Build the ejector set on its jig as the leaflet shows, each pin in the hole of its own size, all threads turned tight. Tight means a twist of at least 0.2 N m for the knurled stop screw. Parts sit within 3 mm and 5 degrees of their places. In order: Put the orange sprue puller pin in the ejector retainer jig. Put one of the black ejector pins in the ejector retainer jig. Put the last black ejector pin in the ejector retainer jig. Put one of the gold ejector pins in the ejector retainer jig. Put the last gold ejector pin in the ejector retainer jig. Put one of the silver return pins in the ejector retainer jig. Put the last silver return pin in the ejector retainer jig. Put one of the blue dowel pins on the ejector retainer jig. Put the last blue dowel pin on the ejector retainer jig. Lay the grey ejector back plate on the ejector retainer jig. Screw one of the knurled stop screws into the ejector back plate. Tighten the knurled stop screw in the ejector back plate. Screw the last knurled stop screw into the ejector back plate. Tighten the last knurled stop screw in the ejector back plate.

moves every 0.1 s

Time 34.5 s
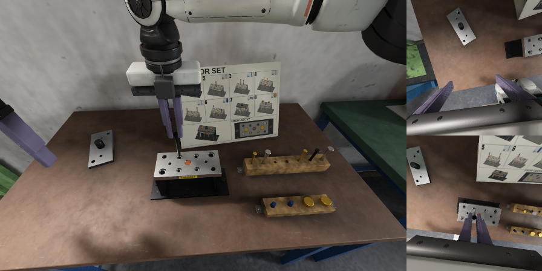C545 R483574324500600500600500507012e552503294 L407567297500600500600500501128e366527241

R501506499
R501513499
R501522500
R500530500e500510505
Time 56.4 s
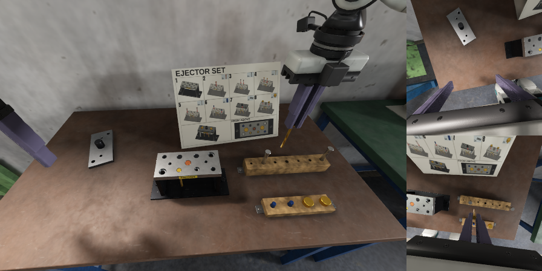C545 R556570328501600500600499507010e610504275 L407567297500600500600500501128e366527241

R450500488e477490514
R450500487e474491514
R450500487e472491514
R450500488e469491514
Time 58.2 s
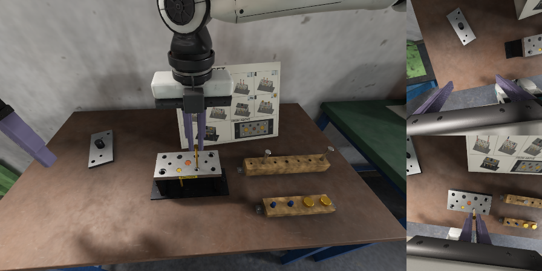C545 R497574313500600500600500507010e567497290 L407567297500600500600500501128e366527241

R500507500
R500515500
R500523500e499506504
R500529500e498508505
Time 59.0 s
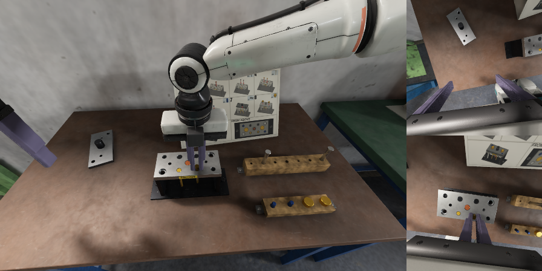C545 R497595313500600500600500507010e566504294 L407567297500600500600500501128e366527241

R500508500
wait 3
R500500500500500500520
hold
hold
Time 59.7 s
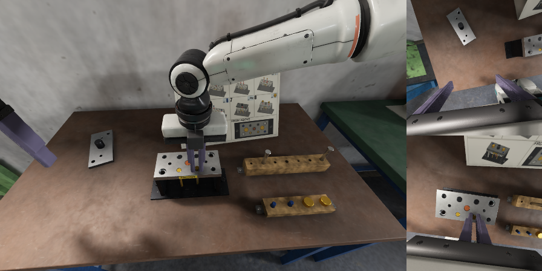C545 R497596313500600500600500507010e565505295 L407567297500600500600500501128e366527241

hold
hold
hold
R503495501
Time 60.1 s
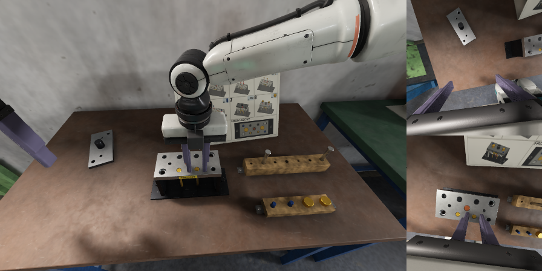C545 R497596313500600500600500507030e565505295 L407567297500600500600500501128e366527241

R509487503
R521485507
R536492513
R546499516e537500493
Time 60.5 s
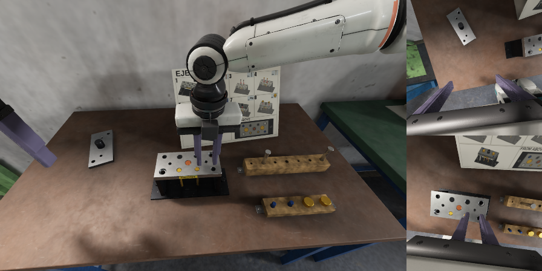C545 R506592317500600500600500507030e575504293 L407567297500600500600500501128e366527241

R549502517e538502491
R549502517e536504490
R549502517e534506489
R549502517e532507488
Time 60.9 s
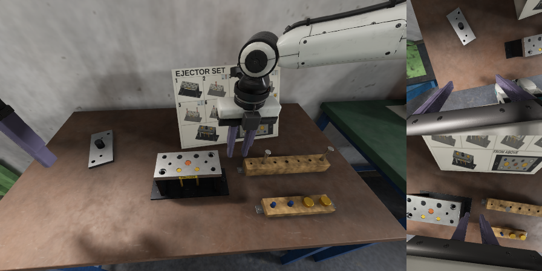C545 R525592323500600500600500507030e591506289 L407568297500600500600500501128e366527241

R549502517e530508488
R546504516e525508489
R540507514e520508491
R530512511e513509495
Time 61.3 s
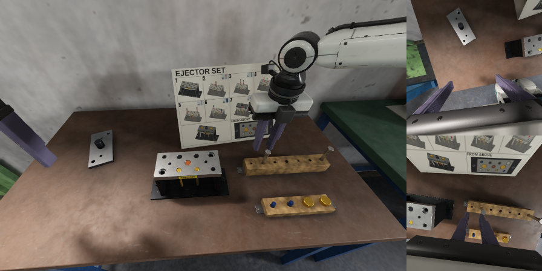C545 R547594331500600500600500507030e603509284 L407567297500600500600500501128e366527241

R518518507e507509499
R509519504
R503515502
R501510500
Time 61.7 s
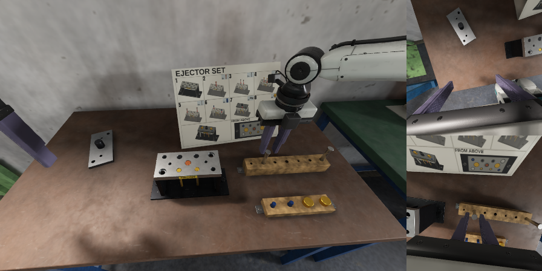C545 R553601333500600500600500507030e605513284 L407568297500600500600500501128e366527241

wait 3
R500500500
hold
hold
R500500500500500500470
hold
hold
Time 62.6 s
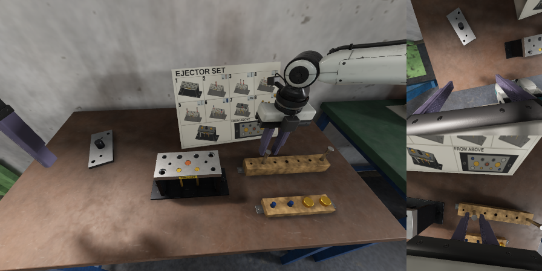C545 R553603333500600500600500507030e605514284 L407568297500600500600500501128e366527241

hold
hold
hold
R500493500
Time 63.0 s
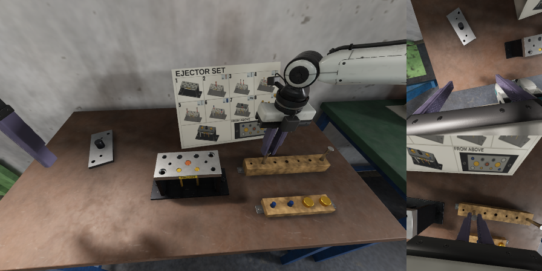C545 R553603333500600500600500507017e605514284 L407568297500600500600500501128e366527241

R500480500
R499464500
R499453500e499481492
R495449499e495478493
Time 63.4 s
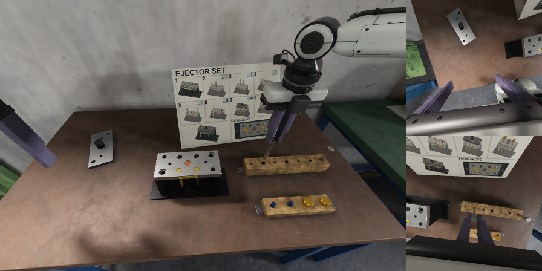C545 R552586333500600500600500507017e606508281 L407568297500600500600500501128e366527241

R487451496e490478495
R475459493
R462471490
R453483488
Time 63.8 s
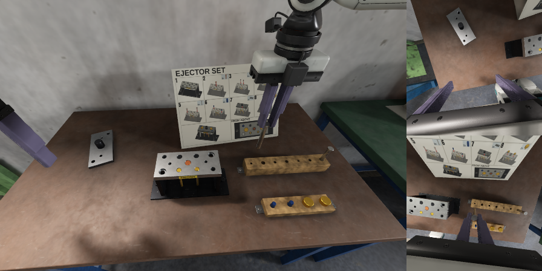C545 R542571330500600500600500507017e599500281 L407567297500600500600500501128e366527241

R450493486e469488510
R450498486e467490510
R449499486e465493510
R449500486e463495510
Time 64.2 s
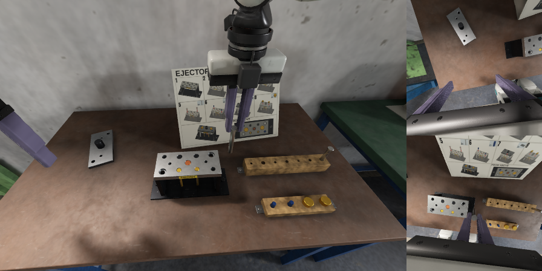C545 R517569323501600500600499507017e584495286 L407567297500600500600500501128e366527241

R449500487e462495508
R448500487e460497506
R449500486e459499504
R449500486e458500502
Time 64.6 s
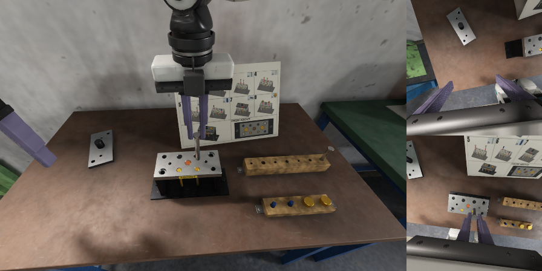C545 R494569317501600500600499507017e565494289 L407567297500600500600500501128e366527241

R449500486e457501500
R454502487e460503499
R462504490e467505498
R473507493e477506499
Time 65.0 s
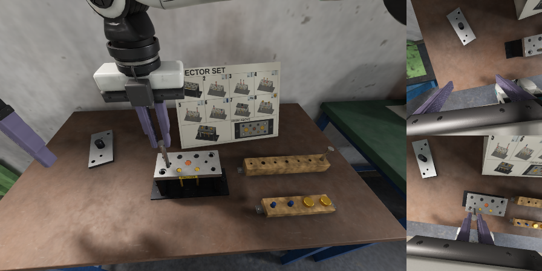C545 R477570312501600500600499507017e547495288 L407568297500600500600500501128e366527241

R485509496e488505500
R494507499
R499503500
hold
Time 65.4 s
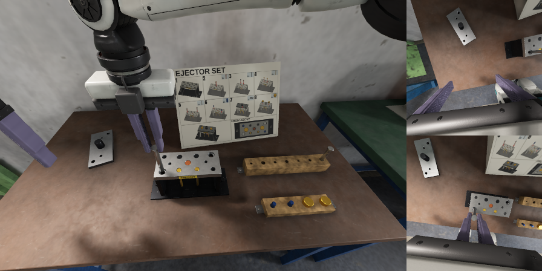C545 R473573311500600500600500507017e544497288 L407567297500600500600500501128e366527241

hold
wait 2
R500505500
R500511500
R500516500
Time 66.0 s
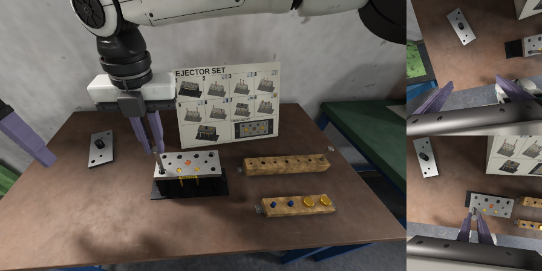C545 R473575311500600500600500507017e544498289 L407567297500600500600500501128e366527241

R500519500
R500526500
R500533500e497511505
R500533500
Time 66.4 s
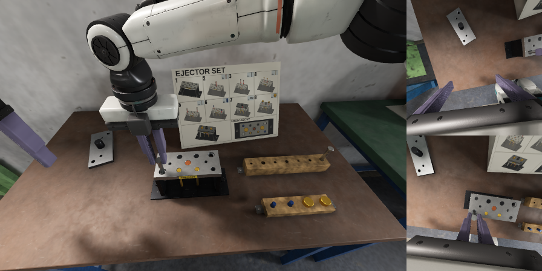C545 R473585311500600500600500507017e543502291 L407567297500600500600500501128e366527241

R500528500
R500519500
R500512500
hold
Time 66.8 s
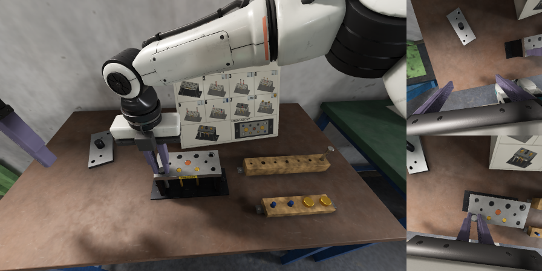C545 R473596311500600500600500507017e542506293 L407567297500600500600500501128e366527241

R500501500
hold
hold
R500500500500500500513
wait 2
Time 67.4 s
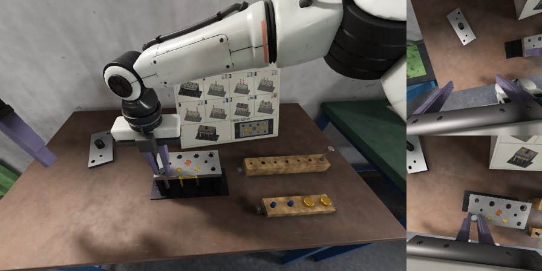C545 R473597311500600500600500507029e542507293 L407567297500600500600500501128e366527241

hold
hold
hold
R504495500
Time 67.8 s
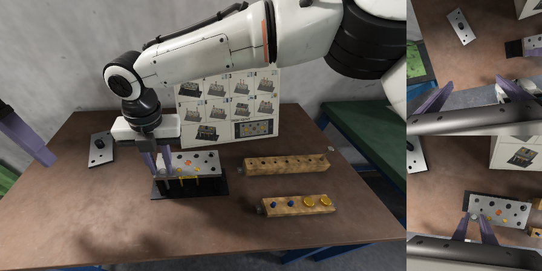C545 R473596311500600500600500507030e542507293 L407567297500600500600500501128e366527241

R511486502
R523484505e523487499
R539491507e536487500
R550498509e544491501
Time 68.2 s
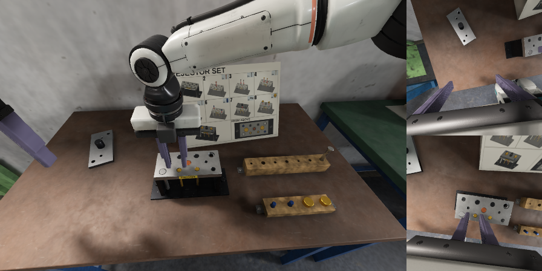C545 R486591314500600501600500507030e552502293 L407568297500600500600500501128e366527241

R553501510e547495499
R553501510e546497497
R553501510e544499495
R553501510e543500492
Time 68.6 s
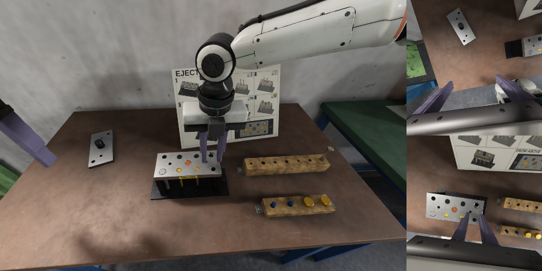C545 R507592318500600501600500507030e573500292 L407567297500600500600500501128e366527241

R553501510e542501490
R553501510e541503488
R553501510e539505486
R553501510e537506484
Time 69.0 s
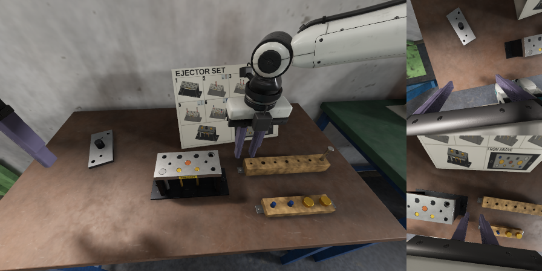C545 R533592323500600500600500507030e592502286 L407567297500600500600500501128e366527241

R553501510e535506483
R552501509e533507482
R552501510e533515483
R553501510e532520483
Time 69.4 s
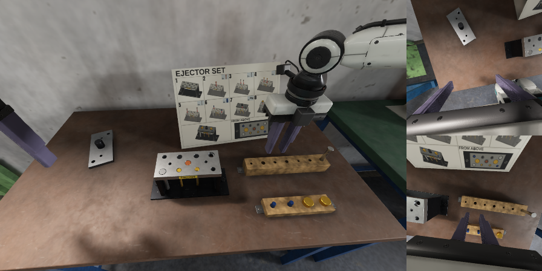C545 R556593327500600500600500507030e608507278 L407568297500600500600500501128e366527241

R553501510e527516482
R553501511e522511482
R552501510e520514484
R552501510e519517485
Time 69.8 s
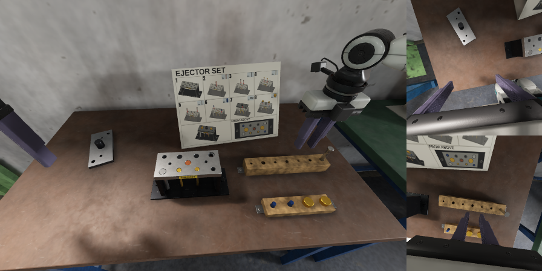C545 R577593331500600500600500507030e619513270 L407567297500600500600500501128e366527241

R553502510
R550503510
R545505508
R535510506
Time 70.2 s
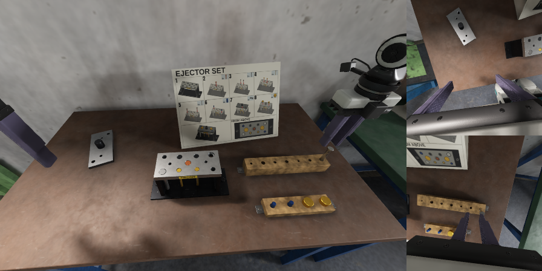C545 R599595335500600500600500507030e625519265 L407568297500600500600500501128e366527241

R522517505
R511519503
R504516501e499501502
R501510500e499500502
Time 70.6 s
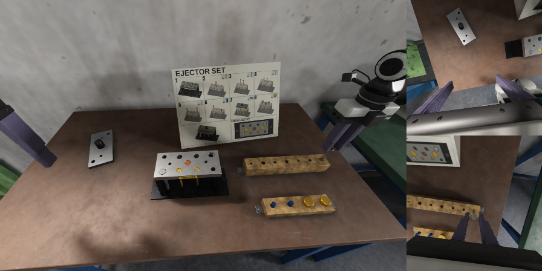C545 R605602337500600500600500507030e625522265 L407568297500600500600500501128e366527241

R499504500
hold
R500500500
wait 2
R500500500500500500470
hold
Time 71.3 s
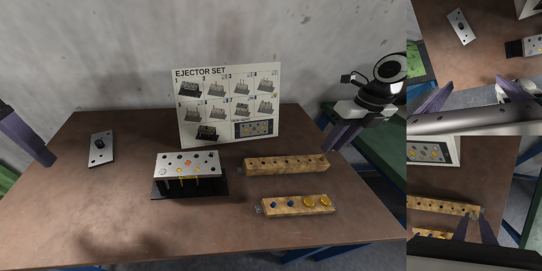C545 R605603337500600500600500507030e626522265 L407567297500600500600500501128e366527241

hold
hold
hold
hold
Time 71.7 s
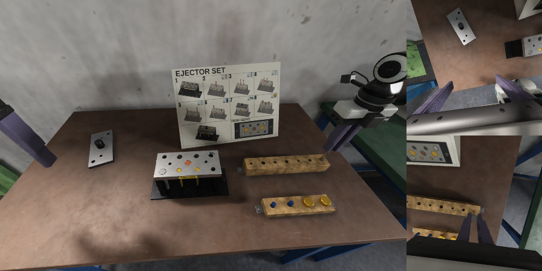C545 R605603337500600500600500507017e626522265 L407567297500600500600500501128e366527241

R500492500
R500478500
R499463501
R499452500
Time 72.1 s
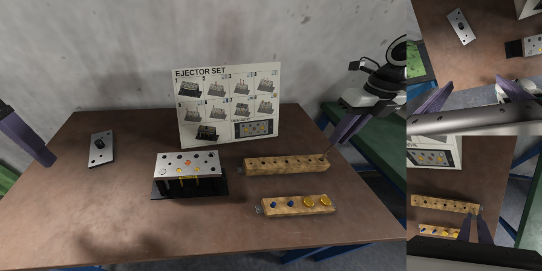C545 R605591337500600500600500507017e626520264 L407567297500600500600500501128e366527241

R493448499e494480500
R484450498e491478502
R472459497e490482505
R459472496e488484509
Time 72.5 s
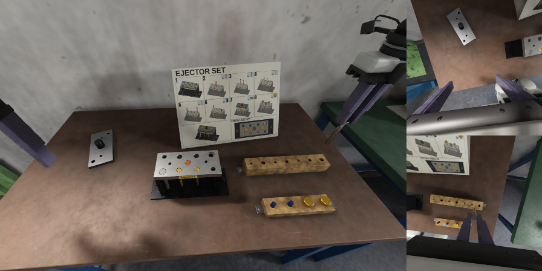C545 R596571336500600500600500507017e623512265 L407567297500600500600500501128e366527241

R450485495e486486511
R446494495e484489514
R446499495e483490515
R446500494e481490516
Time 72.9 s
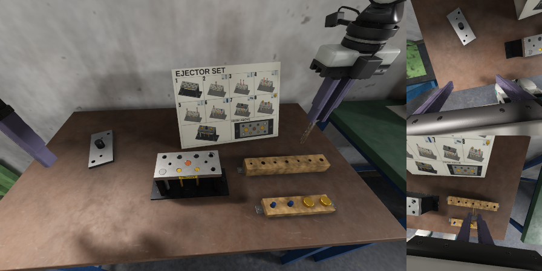C545 R575569334501600500600499507017e616506271 L407568297500600500600500501128e366527241

R445500494e478490516
R445500494e475490517
R446500494e473491518
R446500494e470491518
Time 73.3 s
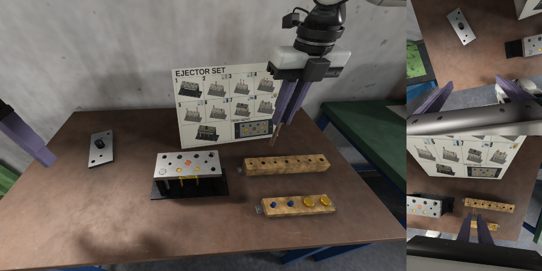C545 R548569330501600500600499507017e604501278 L407567297500600500600500501128e366527241

R446500495e467492517
R446500495e465493516
R445500494e463494515
R446500494e461495514
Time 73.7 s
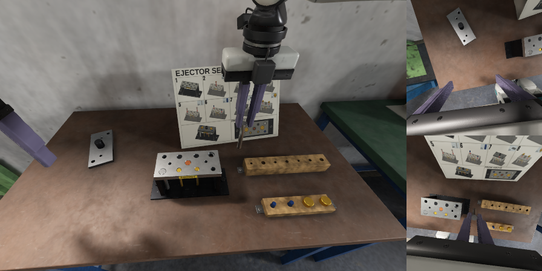C545 R524569328501600500600499507017e588498286 L407567297500600500600500501128e366527241

R451501495e463497512
R458503496e468499509
R470506497e477502506
R484509498e489503504
